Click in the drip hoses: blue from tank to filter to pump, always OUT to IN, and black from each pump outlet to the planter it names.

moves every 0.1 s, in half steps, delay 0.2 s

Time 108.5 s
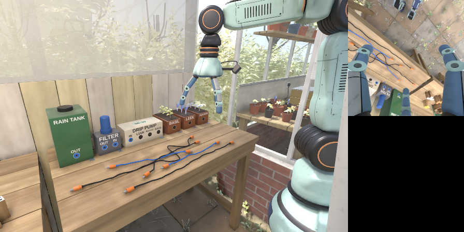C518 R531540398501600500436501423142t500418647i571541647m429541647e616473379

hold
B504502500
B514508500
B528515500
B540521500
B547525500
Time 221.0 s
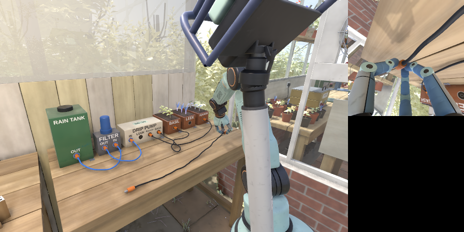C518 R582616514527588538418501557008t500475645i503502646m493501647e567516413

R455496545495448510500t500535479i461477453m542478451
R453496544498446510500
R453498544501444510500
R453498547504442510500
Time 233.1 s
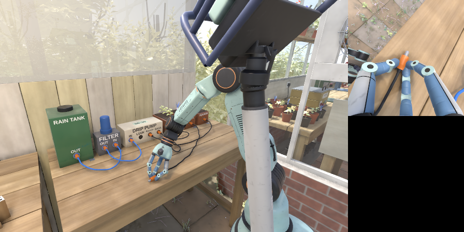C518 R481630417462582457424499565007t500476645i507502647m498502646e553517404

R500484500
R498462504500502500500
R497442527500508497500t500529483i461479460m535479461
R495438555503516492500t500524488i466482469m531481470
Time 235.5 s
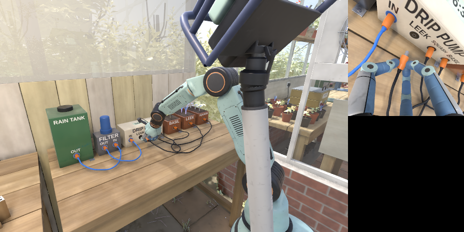C518 R467619487471582550577488563007t500476645i507502647m498502646e546521409

R495506507t500527486i464481465m533480466
Rt500524488i466482469m531481470
R500500500
hold
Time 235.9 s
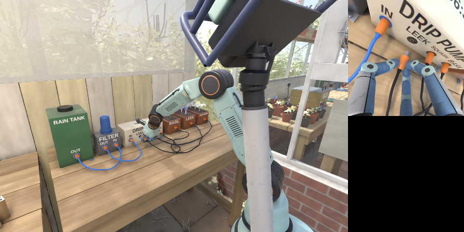C518 R465621490472581551578488562007t500476645i507502647m498502646e542524412

hold
R494500505501504502500
R488500513
R483500517503504500500
R483500520
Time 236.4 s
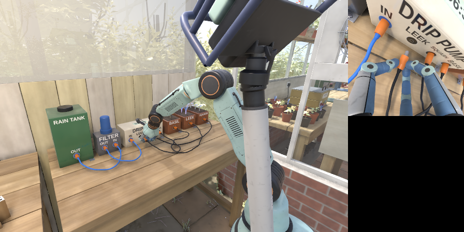C518 R465621490472581551578489561007t500476645i507502647m497502646e542525412

R485498516
R489500512
R492500509
R494500511
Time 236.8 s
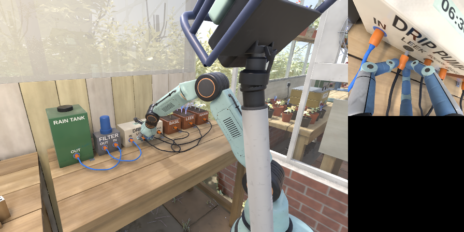C518 R461621494473580553579488560007t500476645i507502647m497502646e539527414

R492500512
R491500511t500526486i464481466m533480467
Rt500530483i461479460m536479461
Rt500533480i459478454m538477455
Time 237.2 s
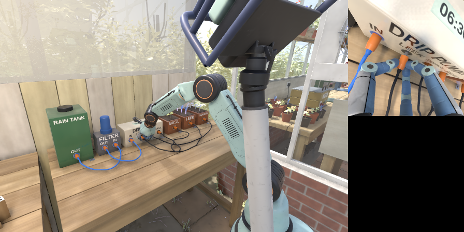C518 R460621496473581553579488560007t500476645i507502647m497502646e537529415

Rt500534479i458477451m539477452
hold
R494500508i458477452
R491500511498500504500
